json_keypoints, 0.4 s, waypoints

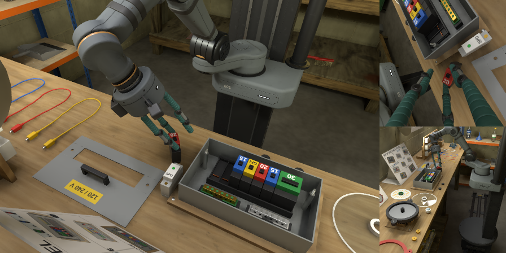R 491 -43 926, -32 40 -86, 94 21 -25, 51. Camera 933 198 1401, -68 -32 -66, -45 89 3
{"arm": {"points": [529.6, -91.7, 1029.2, 457.6, -50.7, 935.4, 524.9, -35.9, 917.3]}}

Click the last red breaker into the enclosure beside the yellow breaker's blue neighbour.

{"arm": {"points": [518.1, -83.1, 1113.6, 461.7, -30.9, 1016.4, 521.4, -30.0, 1001.8]}}
